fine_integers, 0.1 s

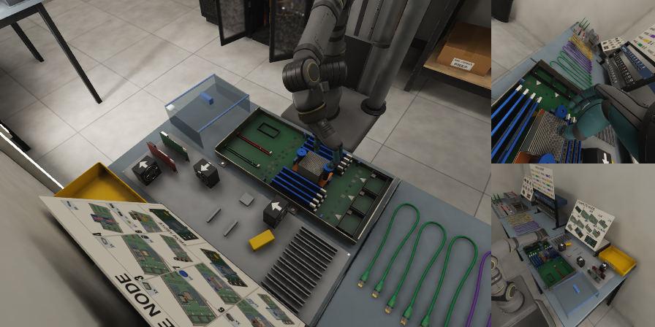R 386 173 109, 0 -1 -100, 26 97 -1, 36, tips 13 15 105, 18 63 105, 4 64 105. Base. Camera 822 309 684, -42 -40 -81, -63 77 -5
38608,17328,10865,4138,31124,-100,3641,1308,1471,10471,1829,6341,10527,372,6404,10547,0,0,0

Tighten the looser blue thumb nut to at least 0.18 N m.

38607,18246,10835,-2286,31298,-103,3585,1311,1396,10462,1828,6403,10522,373,6411,10543,4,1,-1
